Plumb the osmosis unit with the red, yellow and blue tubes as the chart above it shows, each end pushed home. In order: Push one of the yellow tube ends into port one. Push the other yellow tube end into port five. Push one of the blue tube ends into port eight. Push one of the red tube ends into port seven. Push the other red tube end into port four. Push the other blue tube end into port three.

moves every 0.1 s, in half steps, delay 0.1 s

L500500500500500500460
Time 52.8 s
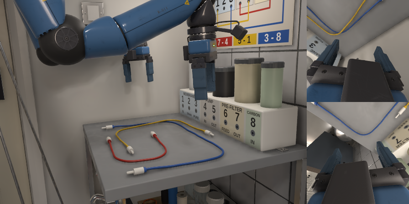C510 R531527410506600502539496592094e456492381 L484528508505600501414503551094e411495479

L499504477495492496460
L498512442485482489460
L495518412478472483460
L493522393475464479460
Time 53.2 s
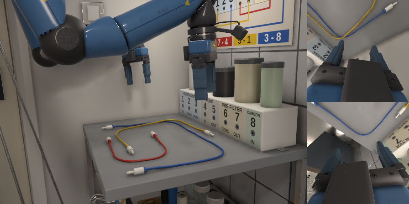C510 R531528410506600502539496592094e456492381 L484530500511599495410512543063e408496477

L492522382475460479471
L492522380476460484500
L494522381476460488500
L494522381477460495500
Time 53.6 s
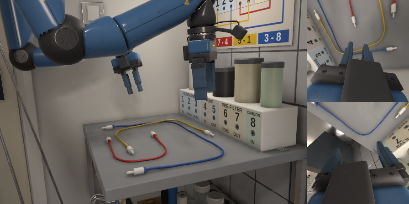C510 R531527410506600502539496592094e456492381 L482535474527595483405529511026e392498471

L493522378473462504500
L493518378471466518500
L492520382467470525500
L492522388466476527500
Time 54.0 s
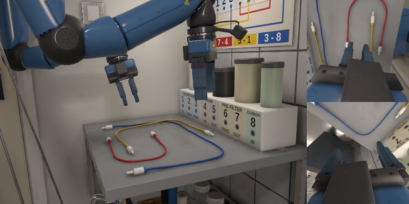C510 R531527410506600502539496592094e456492381 L481539447526593473404521479026e386498471

L493524405470482522500
L496526434476488515500
L498520461485494508500
L499508485
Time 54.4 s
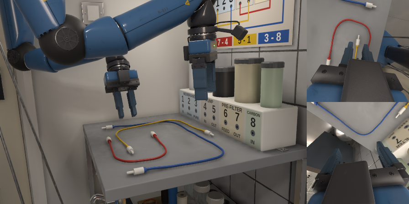C510 R531528410506600502539496592094e456492381 L479545430517589457406501465026e391498470

hold
hold
hold
R500504500 L500506500
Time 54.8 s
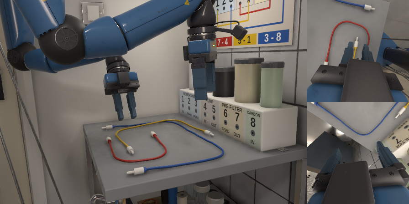C510 R531527410506600502539496592094e456492381 L479545429517588456406500465026e391498470

R500518500e500518500 L500520500e502518501
R498534499e500536500 L500534500e502536501
R498542499e500544500 L500540500e502544501
R502536501e502542501 L500536500e502542501
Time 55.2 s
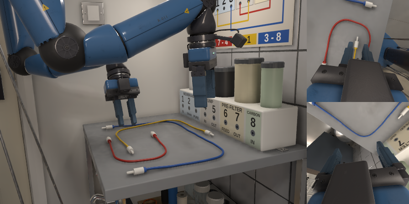C510 R531534410506600502539496592094e456499381 L479552429517588456406500465026e391505470

R500524500e502530501 L500524500e500530500
R500508500
hold
hold
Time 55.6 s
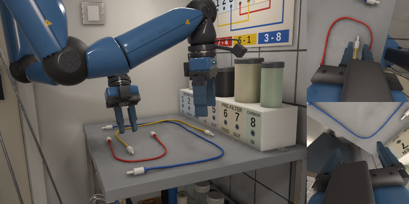C510 R531537410506600502539496592094e456502381 L479555429517588456406501465026e391509470

hold
hold
L500526500499500502500
L501550498
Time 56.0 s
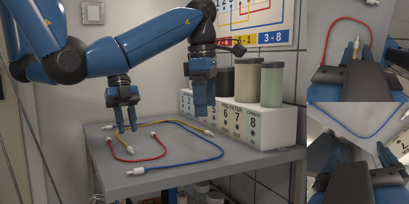C510 R531537410506600502539496592094e456502381 L479556429517588456406500465026e391508470

L499552497
L498542499
L497530501
L500520500
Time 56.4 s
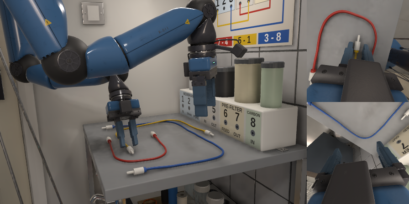C510 R531537410506600502539496592094e456502381 L479566428516588456406499465026e391508470

L500510500
L500502500
L500502500502500501474
hold
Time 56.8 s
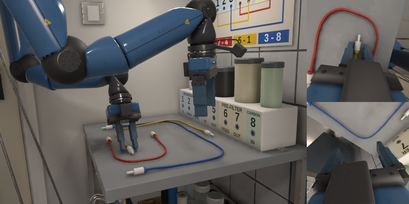C510 R531537410506600502539496592094e456502381 L479568428516588456406500465026e392508470

hold
hold
hold
hold
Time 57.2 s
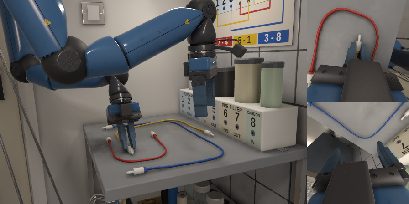C510 R531537410506600502539496592094e456502381 L479568428516589456406500465013e392508470

hold
hold
L501476509500492500500
L507450523500484500500
L516442547500472500500
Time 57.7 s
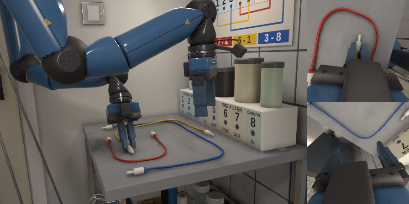C510 R531537410506600502539496592094e456502381 L479566429517589457407500463013e391508470

L523446572500462500500
L528458591500456500500
L531472600500454500500
L531480605500452500500
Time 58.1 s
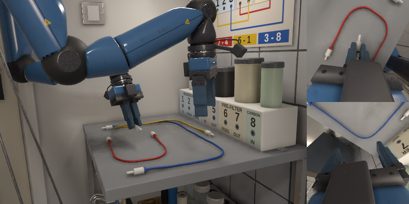C510 R531537410506600502539496592094e456502381 L484555444528588463420500440013e388508471

L533486605502452501500
L535490608502452501500
L534494610502452501500
L532496609502452501500
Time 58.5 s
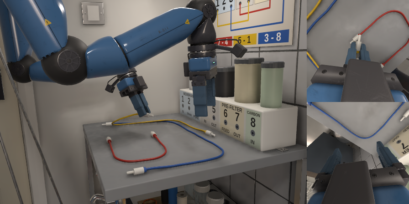C510 R531537410506600502539496592094e456502381 L491551467539588475447499415013e390508470

L534500610502454501500
L534502610503454499500
L534506610503456499500
L535510608502456501500
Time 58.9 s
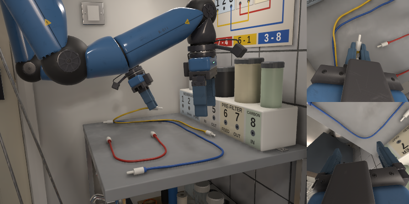C510 R531537410506600502539496592094e456502381 L498551491545589490480499402013e396508473

L537512607502456501500
L543514602502458501500
L549518596502460501500
L551520575503468499500
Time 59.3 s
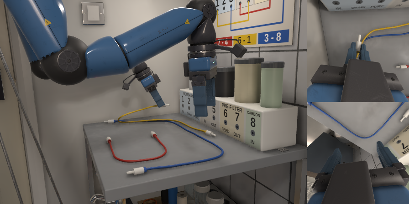C510 R531537410506600502539496592094e456502381 L507554514546589505512500401013e407506478

L549520556501476498500
L541516536500484500500
L529512520502490501500
L517506507
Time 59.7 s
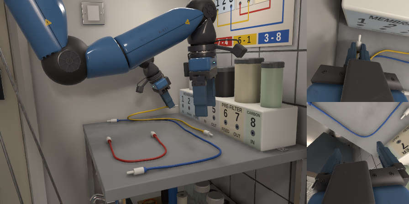C510 R531537410506600502539496592094e456502381 L517558528544589514531500405013e419502485

hold
hold
hold
hold
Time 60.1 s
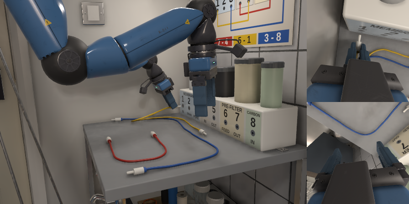C510 R531537410506600502539496592094e456502381 L519559529543589516533500406013e421501485

hold
hold
hold
L504498499499500497500
L508496501
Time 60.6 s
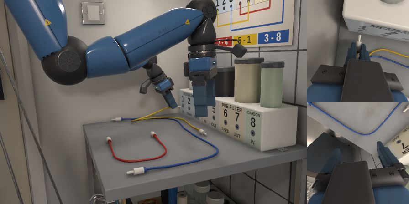C510 R531537410506600502539496592094e456502381 L519559528543589516533500406013e421501485

L508496501
L508498502
L510500503
L510498503
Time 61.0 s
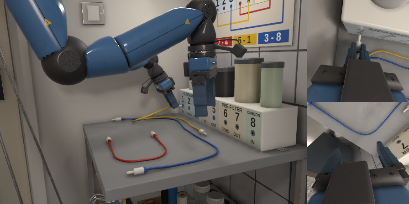C510 R531537410506600502539496592094e456502381 L521559529544588515533500406013e423501486

L510498503
L510500503
L511500504
L513500504
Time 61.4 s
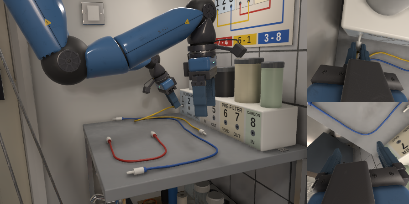C510 R531537410506600502539496592094e456502381 L523559530544588515533500406013e425500487

L515500505501500498500
L515500505
L515500505
L519500506
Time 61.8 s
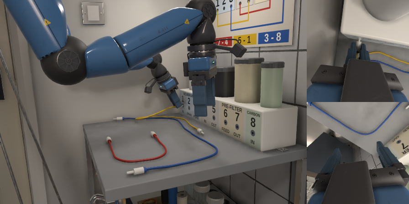C510 R531537410506600502539495592094e456502381 L524559530544588515533500406013e427499488

L521500507
L525500508
L523500507
L526500510
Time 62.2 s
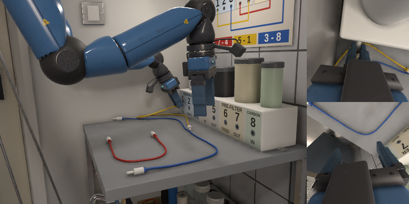C510 R530537410506600502539495592094e456502381 L526559530543589515533500406013e429497489

L530500512
L506504502500500500500
L506502502501500496500
hold
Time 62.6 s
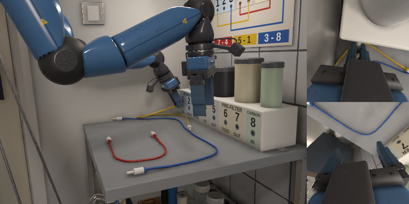C510 R530537410506600502539495592094e456502381 L526559530542590514533500406013e429498488

hold
hold
hold
L504498499501500496500
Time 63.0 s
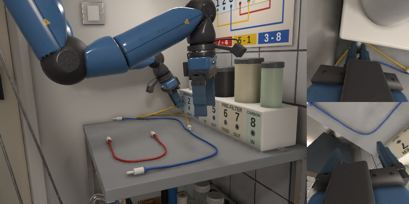C510 R530537410506600502539495592094e456502381 L526559530543589515533499406013e429498489

L503498499
L501498498
hold
hold
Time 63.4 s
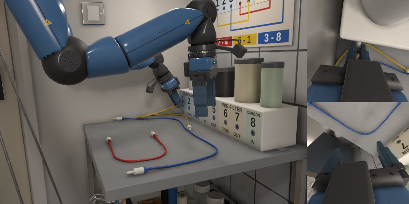C510 R531537410506600502539496592094e456502381 L526559530544589515534500406013e428498488

L501498498501500498513
hold
hold
hold
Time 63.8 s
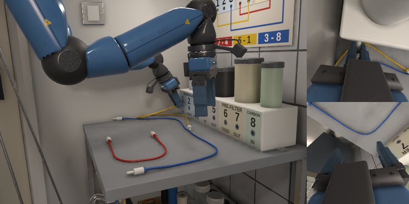C510 R531537410506600502539496592094e456502381 L526559530544588516534500406013e428498488

hold
hold
L496484494502504501500
L489454482504512501500
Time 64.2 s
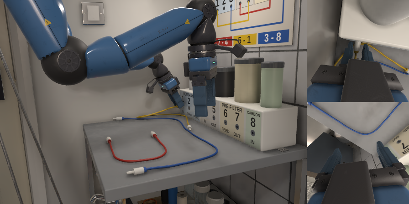C510 R531537410506600502539496592094e456502381 L526559530545588515534500406026e428498488

L490440459508530502500
L497448432511552504500
L505464413513568504509
L509484408514576502500
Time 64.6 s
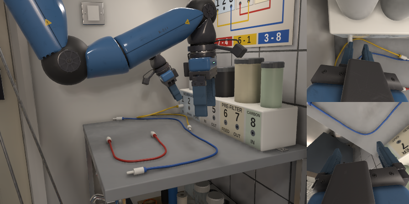C510 R531537410506600502539496592094e456502381 L524548521546588510511506401026e424501485

L512496409511578499500
L512504411504580499500
L511508413497582501500
L508514416491582503500
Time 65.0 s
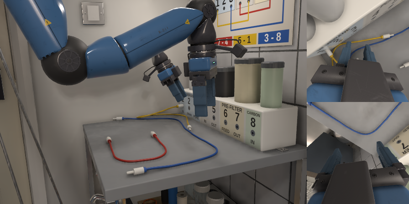C510 R531537410506600502539496592094e456502381 L527546501546588490454514412035e424501482

L507520420487578506500
L509526427489574509500
L507528439491564508500
L504528455494548506500
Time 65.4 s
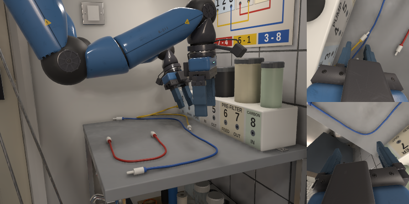C510 R531537410506600502539496592094e456502381 L529552482523588458409504458035e440492485

L500520473496528505500
L499508489
L499500497500502500500
hold
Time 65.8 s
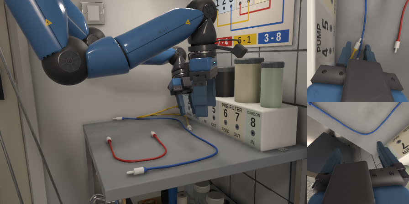C510 R531537410506600502539496592094e456502381 L529556477513587453403501475035e446488485

hold
hold
L501526503499500502497
L503550503
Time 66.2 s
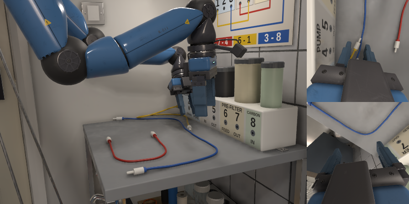C510 R531537410506600502539496592094e456502381 L529555477513587453403501475035e446488485

L504550501
L503542503500500500500
L501530503
L500518500
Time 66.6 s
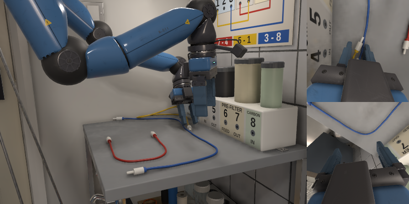C510 R531537410506600502539496592094e456502381 L530567477512587452403500476032e454480487

L498512499
L498512499503500499468
hold
hold
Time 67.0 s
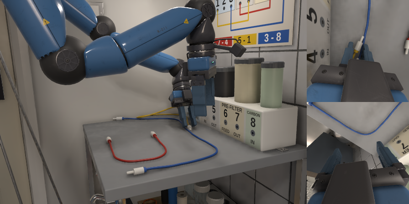C510 R530537410506600502539495592094e456502381 L529567477512587452403500476014e454479487

L504512501500500500500
hold
hold
hold
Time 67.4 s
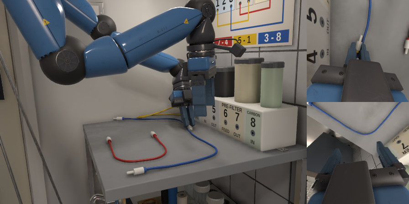C510 R530537410506600502539495592094e456502381 L529567477511587452403499476013e456478488

L504494499501492498500
L505476497501486498500
L502462494501482498500
L499454491500464500500
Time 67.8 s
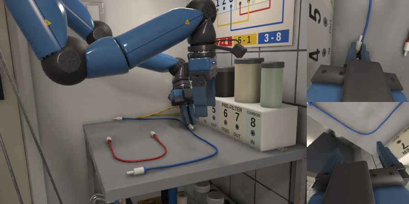C510 R531538410506600502539496592094e456502381 L530565477514587453404500471013e450484486

L496452486500446500500
L499460483500436500500
L502474482500428500500
L504486480498426499500
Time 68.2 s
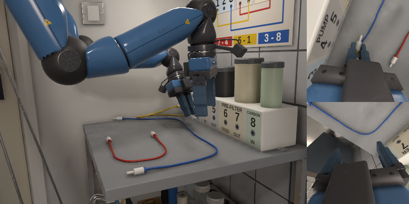C510 R531537410506600502539496592094e456502381 L530555475530587462421500439013e435496480

L504490480498426499500
L504494482500426500500
L502500482501426498500
L506504483501428498500
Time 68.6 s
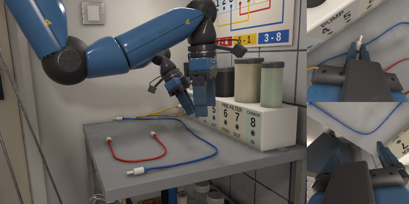C510 R531537410506600502539496592094e456502381 L531553471546587483466500406013e425501474

L511510485500432500500
L523512493500440500500
L534514500500450500500
L534514507500466500500
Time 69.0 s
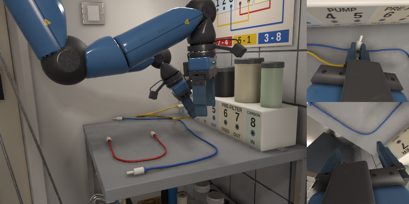C510 R531537410506600502539496592094e456502381 L534555468549587508516500401013e426501468

L529510509500480500500
L517506506
hold
hold
